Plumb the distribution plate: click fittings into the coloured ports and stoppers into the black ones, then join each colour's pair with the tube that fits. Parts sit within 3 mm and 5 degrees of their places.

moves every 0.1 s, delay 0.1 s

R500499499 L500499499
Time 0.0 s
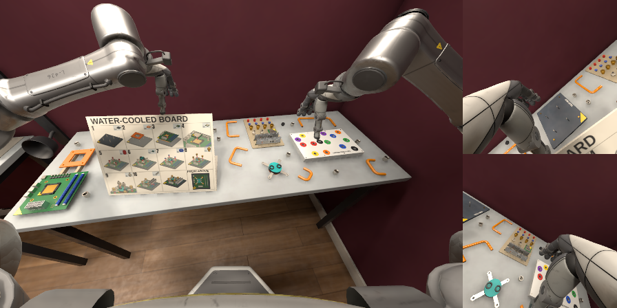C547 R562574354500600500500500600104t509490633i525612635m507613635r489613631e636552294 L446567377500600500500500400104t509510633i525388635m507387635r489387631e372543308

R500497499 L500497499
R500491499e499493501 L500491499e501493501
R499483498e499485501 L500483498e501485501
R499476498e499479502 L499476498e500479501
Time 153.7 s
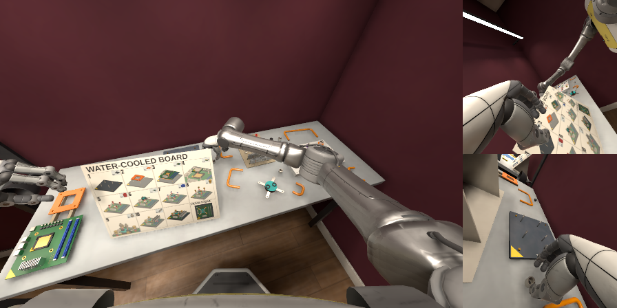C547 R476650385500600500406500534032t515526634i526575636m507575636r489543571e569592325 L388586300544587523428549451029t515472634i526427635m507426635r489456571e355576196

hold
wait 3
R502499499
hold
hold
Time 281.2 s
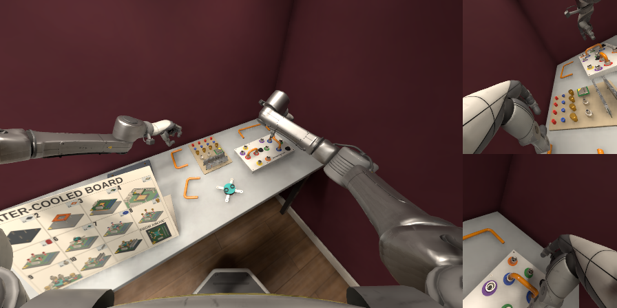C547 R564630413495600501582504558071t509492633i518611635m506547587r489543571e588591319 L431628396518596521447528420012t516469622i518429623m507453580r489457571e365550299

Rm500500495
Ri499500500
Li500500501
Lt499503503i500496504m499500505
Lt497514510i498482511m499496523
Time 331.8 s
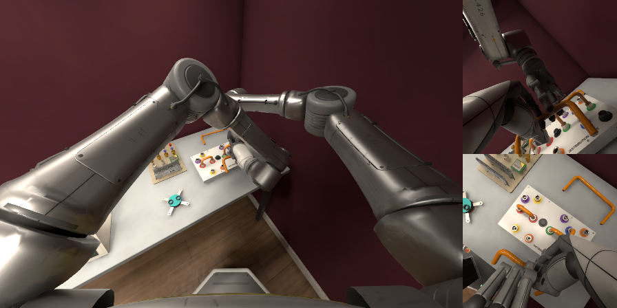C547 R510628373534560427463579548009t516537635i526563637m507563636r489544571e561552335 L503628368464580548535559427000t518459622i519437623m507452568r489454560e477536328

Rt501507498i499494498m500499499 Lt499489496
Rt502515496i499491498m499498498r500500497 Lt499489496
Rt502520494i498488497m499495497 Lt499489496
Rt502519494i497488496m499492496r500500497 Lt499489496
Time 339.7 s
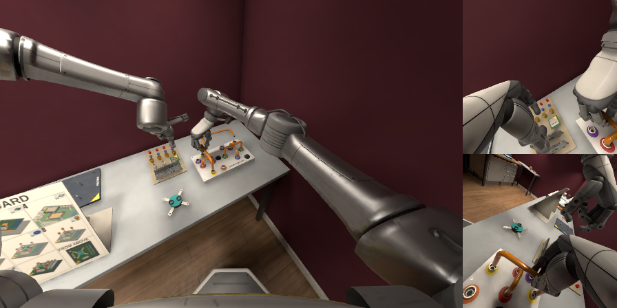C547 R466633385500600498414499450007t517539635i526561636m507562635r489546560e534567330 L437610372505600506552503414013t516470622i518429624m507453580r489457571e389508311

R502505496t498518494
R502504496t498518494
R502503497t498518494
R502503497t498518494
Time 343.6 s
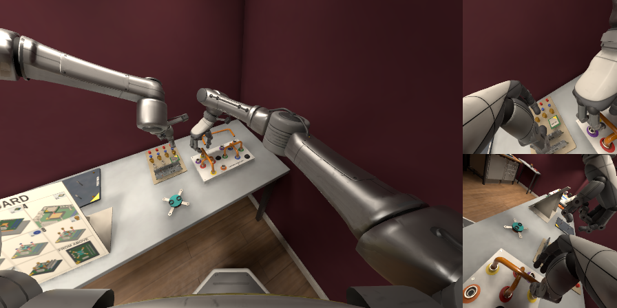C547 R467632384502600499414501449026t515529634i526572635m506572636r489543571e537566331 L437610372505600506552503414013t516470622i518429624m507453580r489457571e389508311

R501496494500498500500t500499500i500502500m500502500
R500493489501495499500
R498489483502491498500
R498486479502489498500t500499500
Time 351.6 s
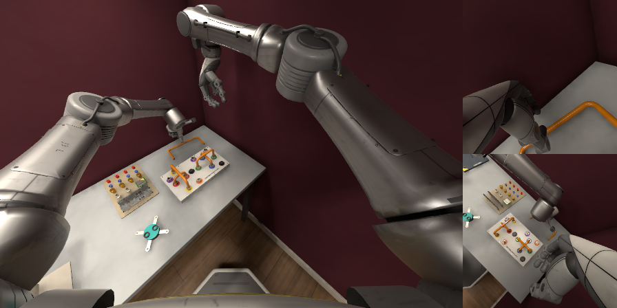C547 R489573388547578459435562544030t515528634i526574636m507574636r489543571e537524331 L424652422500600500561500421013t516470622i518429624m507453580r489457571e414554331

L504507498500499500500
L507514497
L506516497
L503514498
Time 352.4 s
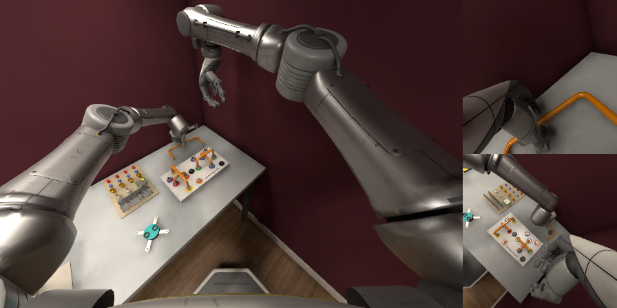C547 R488573388547578459435562544030t515528634i526574636m507574636r489543571e537524331 L426661422500600500562500421013t516470622i518429624m507453580r489457571e418562331

hold
hold
Lt500498500i500501501
Lt501495500i501504501
hold
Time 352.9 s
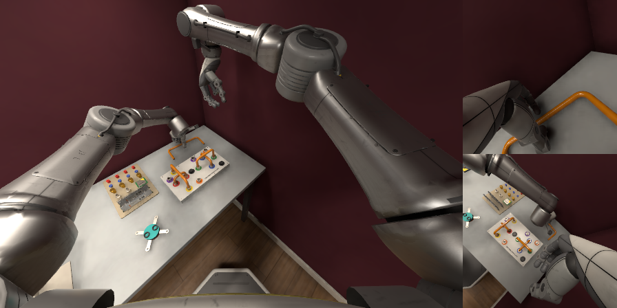C547 R488573388547578459435562544030t515528634i526574636m507574636r489543571e537524331 L426662422500600500562500421012t516470622i518429623m507453580r489457571e418563332

Lt501495500i500505500
Lt501495500i500505500
Lt501495500
Lt501495500i501504501
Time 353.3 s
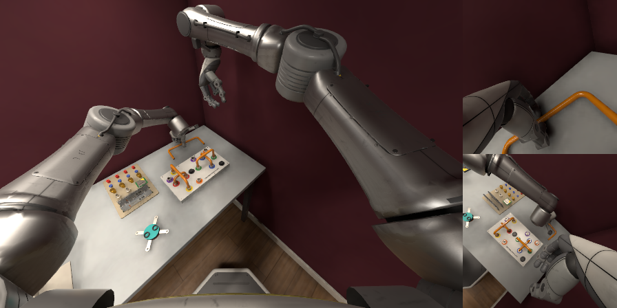C547 R488573388547578459435562544030t515528634i526574636m507574636r489543571e537525331 L426662422500600500562500421003t517463622i519435623m507453580r489457571e418563331

Lt500499500i500500501
Lt500496498i500504498m500500499r500500499
Lt501491496i502509495m500500496r500500497
Lt501488495i502511494
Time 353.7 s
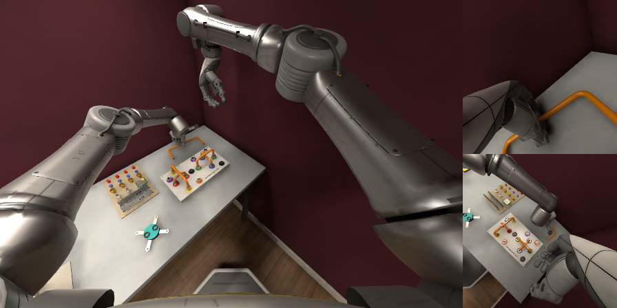C547 R489573388547578459435562544030t515528634i526574636m507574636r489543571e537524331 L426662422500600500562500421000t518461622i519437623m507453580r489457570e418563332

Lt501489496m500500497r500500497
Lt501489496m500500497r500500497
Lt501489496i502510496m500500497r500500497
Lt501489496m500500497r500499497
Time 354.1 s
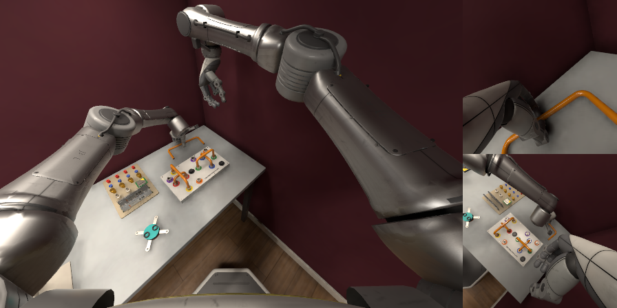C547 R488573388547578459435562544030t515528634i526574636m507574636r489543571e537524331 L426662422500600500562500421000t518460621i519437622m507453575r489457566e418563331

Lt501490497m500500497r500499497
Re494510501 Lt500490497m500500497r500499497
Re493517503 Lt500490496m500500497r500499497
Re492520503 Lt501490496m500500497
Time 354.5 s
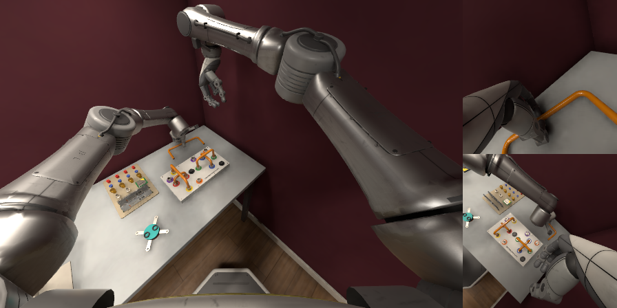C547 R488573388547578459435562544030t515528634i526574636m507574636r489543571e537526331 L426662422500600500562500421000t518459622i520437623m507453571r489456562e418564331

Re490520502 Lt501490496m500499498r500499499
Re488520501 Lt501490496m500499498r500498499
Lt501490496
Lt501490496
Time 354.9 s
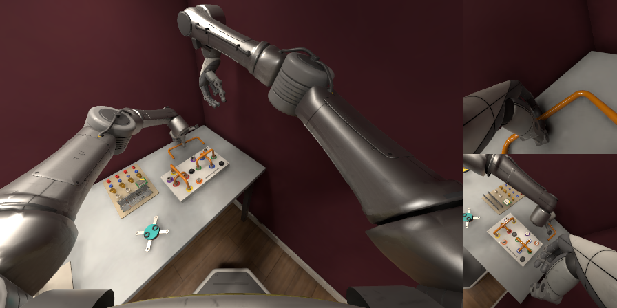C547 R488573388547578459435562544030t515528634i526574636m507574636r489543571e536534332 L426662422500600500562500421000t518459621i520437622m507452568r489454560e418564331

Lt501490496
Lt501490496
Lt501490496
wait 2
Le499512497
Le495518495
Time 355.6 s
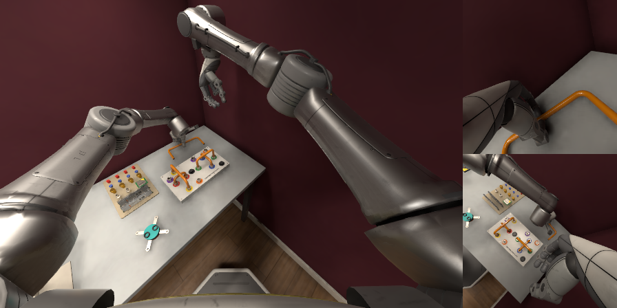C547 R488573388547578459435562544030t515528634i526574636m507574636r489543571e536535332 L426662422500600500562500421000t518459621i520437623m507452567r489453560e418565331

Le494520494
Le496519494
Le498519495
R502500498 Le498520494
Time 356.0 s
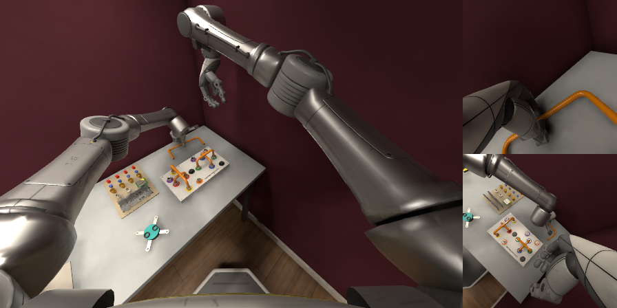C547 R488573388547578459435562544030t515528634i526574636m507574636r489543571e536535332 L426662422500600500562500421000t518459621i520437622m507452567r489453560e414569329

L501499498e499520494
Le501519495
Le502519494
R502499497 Le503520494
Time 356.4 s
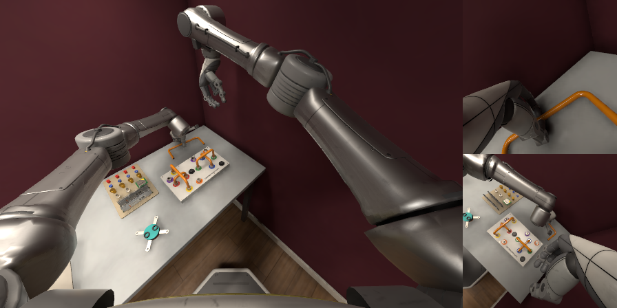C547 R488573388547578459435562544030t515528634i526574636m507574636r489543571e536535332 L426662422500600500562500421000t518459621i520437623m507452567r489453560e412576326

L501495497
L502488497
L504480497501500501500e496496499
L505475496503500502500
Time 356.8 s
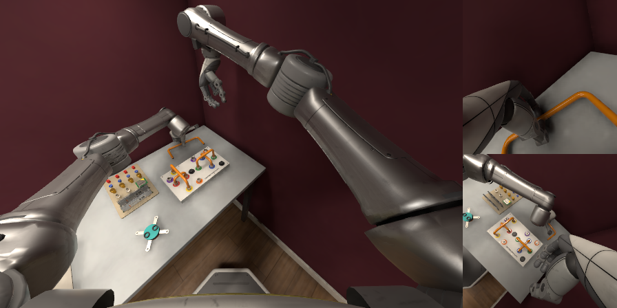C547 R489573388547578459435562544030t515528634i526574636m507574636r489543571e536535332 L426659421500600500562500421000t518459621i520437623m507452567r489453560e408579324

L506472495504501503500
L507468495505501504500
L514464495508501506500
L523460496510501508500e500478506
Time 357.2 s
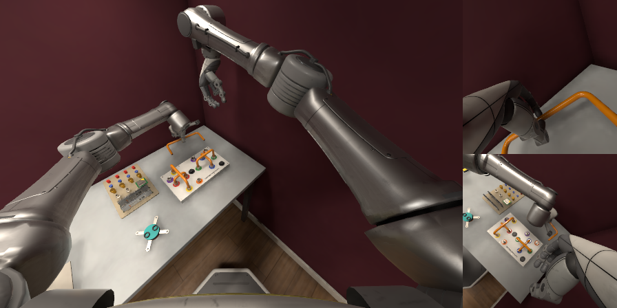C547 R489573388547578459435562544030t515528634i526574636m507574636r489543571e536535332 L429647420495600508561509421000t518459621i520437623m507452567r489453560e402574323

L532460497512502510500e511475512
L539463497512502510500e519477514
R499504498500503500500 L540467491512502510500
R494511499501506500500e489502497 L539470481512501510500
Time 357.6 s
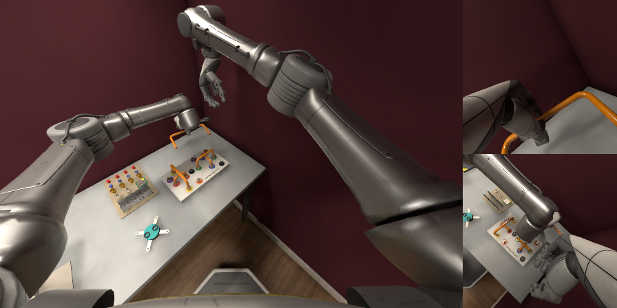C547 R489573388547578459435562544030t515528634i526574636m507574636r489543571e536535332 L440633420484596524556529423000t518459621i520437623m507452567r489453560e404565326

R488520501502511500500e486505497 L537471473512501510500e517483509
R484526502503515501500 L535473468512502510500e523471512
R483529503503516501500 L533476464512502510500e529464513
R484529503503516501500 L530479461512501510500e536463513
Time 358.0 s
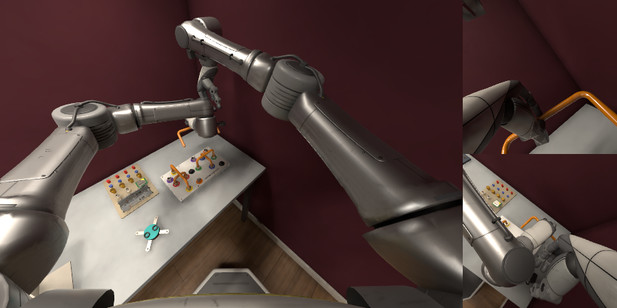C547 R483581390540579454443561554030t515528634i526574636m507574636r489543571e532538331 L455620410472586542549550429000t518459621i520437623m507452567r489453560e411556330

R487523501502513500500 L527480458511501510500e541465511
R491517500502509500500 L525482456511501510500e548469509
R492511497502505501500i502509502 L526480458511500510500t501489496e552471506
Ri501505501 L523484461509500510500t501489496e560474503
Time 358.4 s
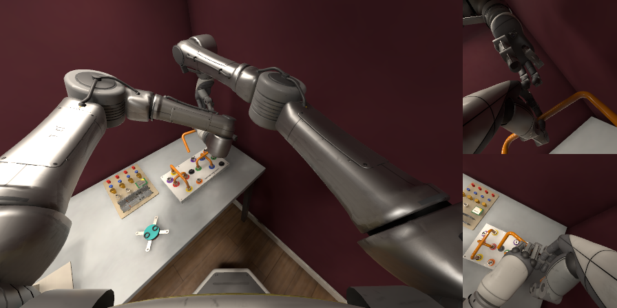C547 R476592392531580449454560566028t515528634i525571635m507574636r489543571e524542329 L465612394463573558539569439000t518459621i520437623m507452567r489453560e426541334

Ri500501500 L519488469507500508500t501489496e564470498
R504499497500500500500 L514491477506499506500t501489496e557476495
L507494486503499504500t501489496e537487495
Ri500499500 L502497495501499502500t501489496
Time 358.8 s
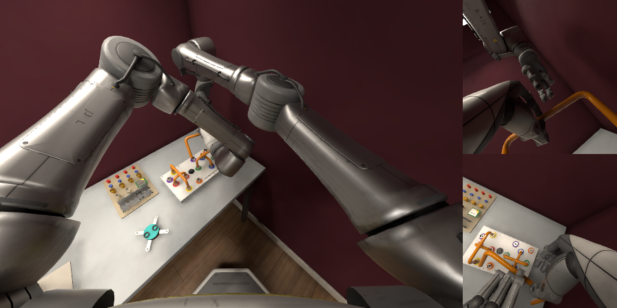C547 R475593392530581449455559567030t515528634i526574636m507574636r489543571e523543329 L472606381457560567530580448000t518459622i520437623m507452567r489453560e450528334

L500499499t501489496
Lt501489496
Lt501489496
R502499496 Lt501489496
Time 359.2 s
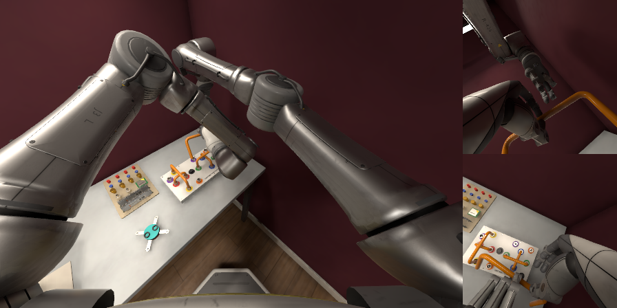C547 R476593392530580449455559567030t515528634i526574636m507574636r489543571e523543329 L473605380455559568529581449000t518459622i520437623m507452567r489453560e454527333

L501499498t501489496
L501500498t501489496
Lt501489496
Lt501489496
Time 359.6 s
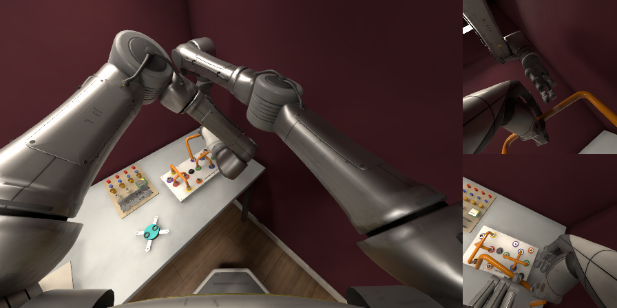C547 R475593392530581449455559567030t515528634i526574636m507574636r489543571e523543329 L473605380455559567529581449000t518459622i520437623m507452567r489453560e454527333

Lt501489496
Lt501489496
R503500495 Lt501489495
R505504492499501501500 Lt501489495
R508509490498502502500 Lt501489496
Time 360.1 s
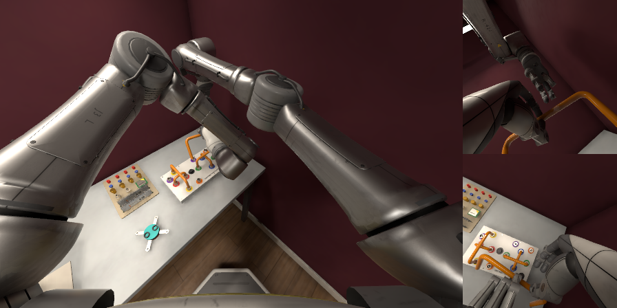C547 R475593392530581449455559567030t515528634i526574636m507574636r489543571e524543330 L473606379455559567529581449000t518459622i520437623m507452567r489453560e454527333

R509512488 Lt501490496
R508514487 Lt501490496
R507514487 Lt501489496
R506513489 Lt501489496
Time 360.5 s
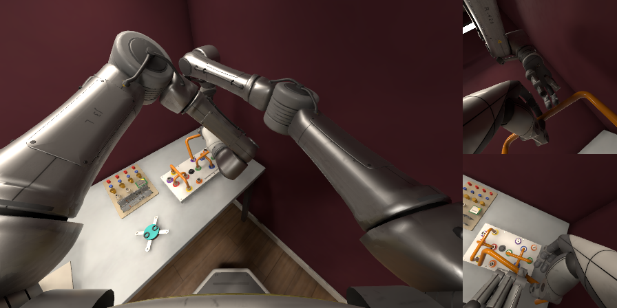C547 R478598388528580447455560567030t515528634i526574636m507574636r489543571e536549333 L473606379455559567529581449000t518459622i520437623m507452567r489453560e454527333

R504510491 Lt501489496
R503507493 Lt501489496
R502504494 Lt501489496
R502502496 Lt501489495
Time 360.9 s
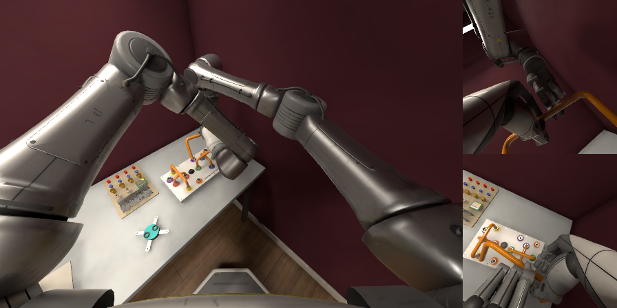C547 R480604384527580447455560567030t515528634i526574636m507574636r489543571e543554334 L473606379455559567529581449000t518459622i520437623m507452567r489453560e454527333

L500499499t501489495
Lt501489495
Rt500502500i500497500m500497500 Lt500490496
Rt501505500i500495500m500494500 Lt500490496
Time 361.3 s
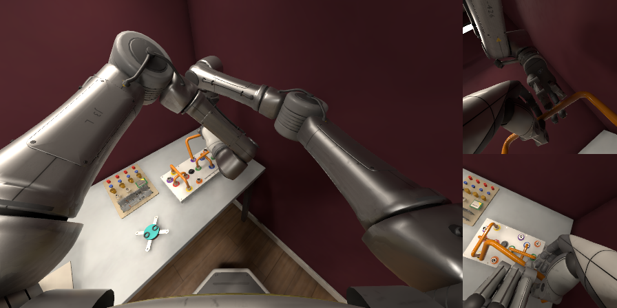C547 R480604384527580447455560567029t515528634i526573636m506573636r489543571e543555334 L473606380455559567529581449000t518459621i520437623m507452567r489453560e454527333

Ri500494500 Lt500490496
Rt501504500i500494500m500494500 Lt500489496
Rt501504500i500494500m500494500 Lt500489496
Rt501504500i500494500m500494500 Lt500490496
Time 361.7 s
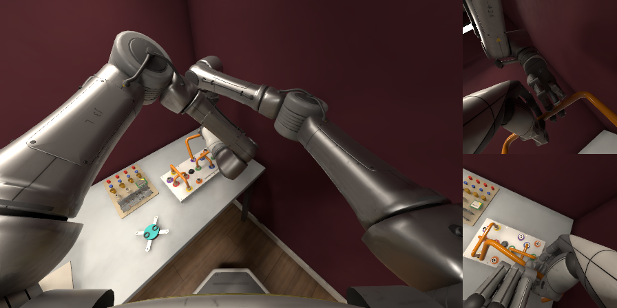C547 R480604384527580447455560567017t516533634i526566636m506566636r489543571e543555334 L473606380455559567529581449000t518459622i520437623m507452567r489453560e454527333

Rt501504500i500494499m500494499 Lt500489496
Rt501504500i499499499m500494499 Lt500489496
Rt500499500m500497500 Lt500489496
Rt500505498i499496499m500498498 Lt500489495
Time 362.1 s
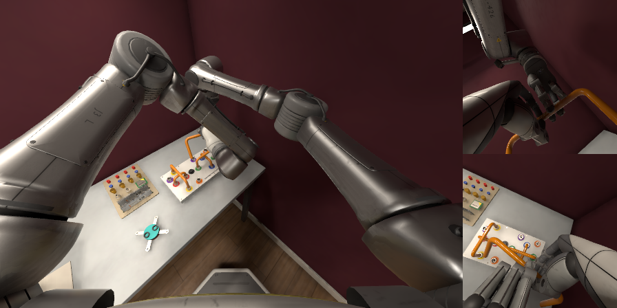C547 R480604384527580447455560567009t516536635i526563635m507560636r489543571e543555334 L473606380455559567529581449000t518459622i520437623m507452567r489453560e454527333

Rt501512496i499492498m500495497r500500497 Lt500489495
Rt502518494i499490497m500493496 Lt500489496
Rt501516495r500500497 Lt500490496
Rt501515495i498491497m499492496r500500497 Lt500490496
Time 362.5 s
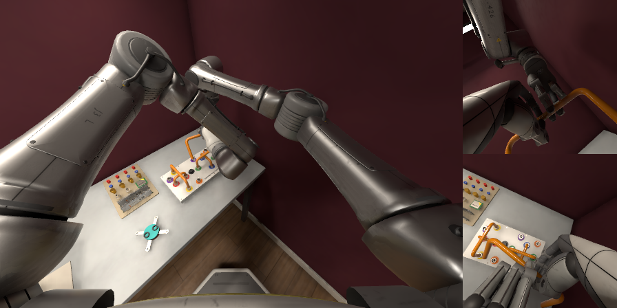C547 R480604384527580447455560567006t517538634i526561635m507560635r489543568e543555334 L473606380455559567529581449000t518459622i520437623m507452567r489453560e454527333

Rt501515495r500500497 Lt500490496
Rt501515495r500500497 Lt500489496
Rt501515495r500501497 Lt500489496
Rt501515495r500501497 Lt500490496
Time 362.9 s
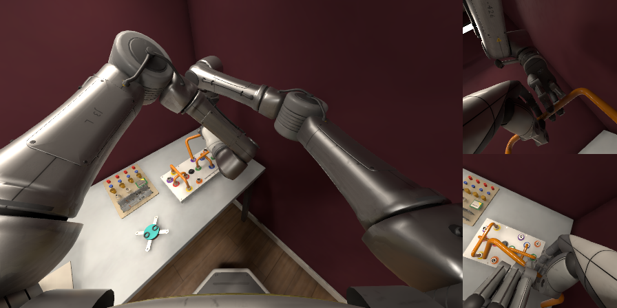C547 R480604384527580447455560567006t516538634i526561635m507560635r489543565e543555334 L473606380455559567529581449000t518459622i520437623m507452567r489453560e454527333

Rt501515495r500501497 Lt500490496
R499498499t501515495r500501498 Lt500489496
Rt501515495 Lt500489496
Rt501516495m500493497r500502499 Lt500490496
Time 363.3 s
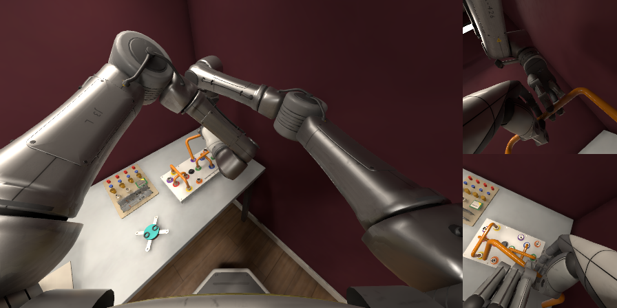C547 R480604384527580447455560567006t516538634i526561635m507560635r489545561e543555334 L473606380455559567529581449000t518459622i519437623m507452567r489453560e454527333

Rt501516495 Lt500490496
Rt501516495 Lt500490496
Rt500515495 Lt500491496
Rt500515495 Lt500496498i500504498
Rt500515495 Lt500501500i500500501
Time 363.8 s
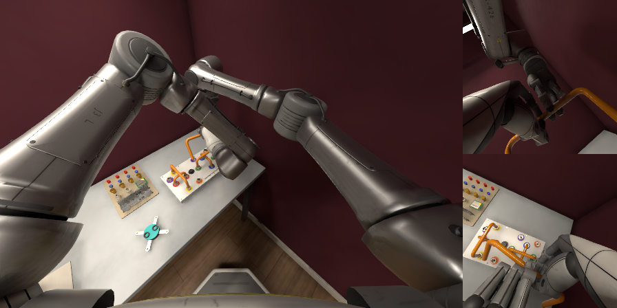C547 R480604384527580447455560567006t516538634i526561635m507560635r489547560e543554334 L473606380455559567529581449000t518459622i519437623m507452567r489453560e454527333

Rt500515495 Li500499500
Rt500515495
Rt500515495 Lt500501500i500499499
Rt500515495 Lt500502500i500499500
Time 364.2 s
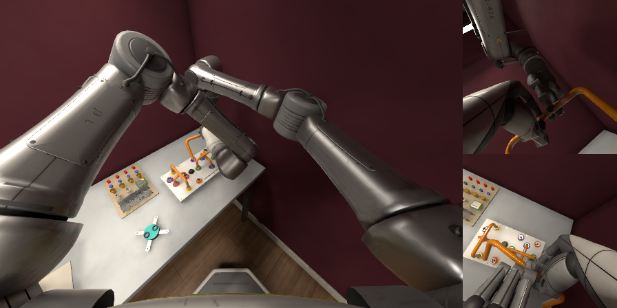C547 R480604384527580447455560567006t516538634i526561635m507560635r489547560e543554334 L473606380455559567529581449001t518461622i519435623m507452567r489453560e454527333

Rt500515495 Lt499507500i500495500m500501502r500501502
Rt500515495 Lt499507500i499492500m500501506r500502505
Rt500515494 Li499495500m500501509r500501506
Rt500515494i499492497 Li499499500m500501508r500501506
